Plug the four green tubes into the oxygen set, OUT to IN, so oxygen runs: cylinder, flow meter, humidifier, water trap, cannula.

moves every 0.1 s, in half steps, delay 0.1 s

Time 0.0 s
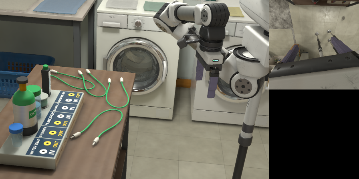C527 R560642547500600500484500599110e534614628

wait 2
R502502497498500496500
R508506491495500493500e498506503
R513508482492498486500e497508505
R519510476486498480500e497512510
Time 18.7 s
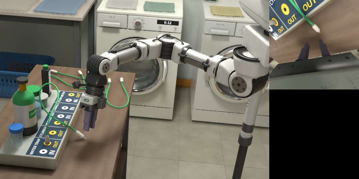C527 R466704575488596474537529589034e537654655

R497500501500500500500
R499500502
hold
R499500502501498498496
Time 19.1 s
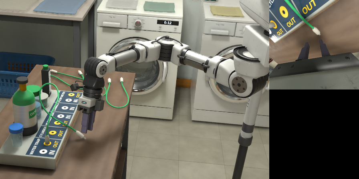C527 R465705575488596474537529588034e536655654

R497502505509492496500
R495504509516484493500
R491508511521478492500
R489510515524474491500e472476456
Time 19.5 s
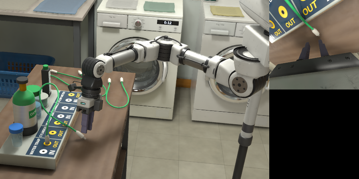C527 R464706576492597478532523592030e534654652

R486514515526474492500
R485516514524478495500
R482520510518484497500
R482520508513488498500
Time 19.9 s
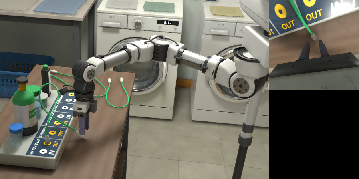C527 R462709579500600494516506598030e529650643

R485518505
R489514503
R495510501
R497504501
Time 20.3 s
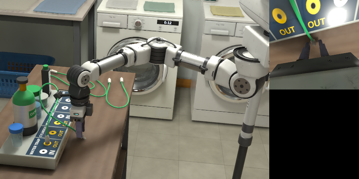C527 R459712580501600500511500599030e527651639

hold
R500500500500500500470
hold
hold
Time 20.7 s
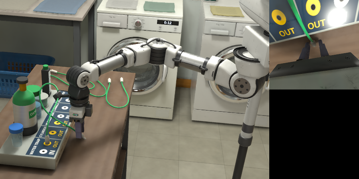C527 R458713580501600500511500599030e527652639

hold
hold
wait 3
R508468502501498505500
R515436511503496515500e521458531
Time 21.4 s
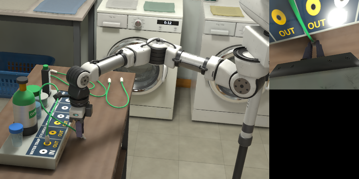C527 R459713580501600500511500599014e527652639

R517414531504490537500e550440569
R517416554502482557500e583442604
R526428575499476569500
R539444588498474571500
